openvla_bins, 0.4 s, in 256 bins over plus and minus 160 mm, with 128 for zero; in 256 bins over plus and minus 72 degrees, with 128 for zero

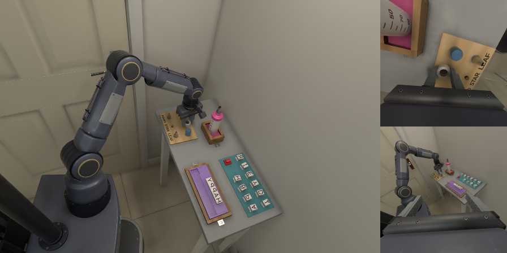R -30 285 473, 9 -40 91, 94 34 5, 110. L -13 -20 1175, -11 60 79, -86 34 -38, 32. Base. Camera 944, 11 -61 -79

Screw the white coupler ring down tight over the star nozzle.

128 128 128 128 128 128 255 147 98 83 131 114 110 63 128 128 128
